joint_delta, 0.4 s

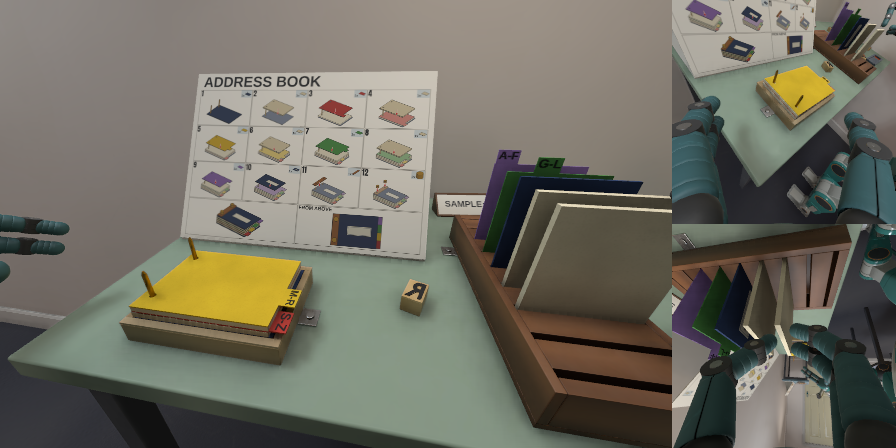R joints 28 54 11 125 91 -97 -127, 394 -237 170, 19 58 -79, -98 18 -10, 13, tips 0 -16 145, 12 14 146, -12 15 146. L joints 1 27 36 122 -87 86 -126, 362 315 107, 52 -73 -43, -71 -66 26, 126, tips 0 75 145, 12 -74 147, -12 -74 147. Torso joints 457. Base. Head 6 27. Camera 197 10 232, 89 10 -45, 11 -99 0

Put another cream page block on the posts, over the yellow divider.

R496500501491496502473501t500500500i500500500m500500500 B500500500
